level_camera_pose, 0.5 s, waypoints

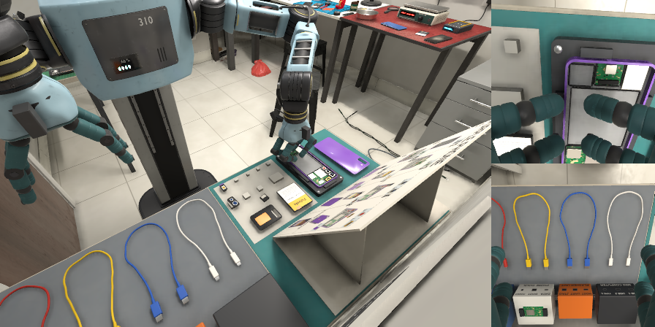R -255 250 246, 0 100 0, 83 0 56, 112, tips 19 -66 131, 19 66 131, -19 66 131, -19 -66 131. L 127 499 508, 7 99 -9, 80 0 60, 13, tips 19 15 109, 19 -14 109, -19 -14 109, -19 14 109. Base. Camera 1297, -2 71 70, 100 3 0
R436563312500600500583500556112t500500500i500500500m500500500r500500500 L532625377507599491580500560013t500500500i500500500m500500500r500500500 B500500500

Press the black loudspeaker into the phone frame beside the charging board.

R436563311500600500583500556112 L515626348516597482576499564018t500503500i500497500m500497500r500503500
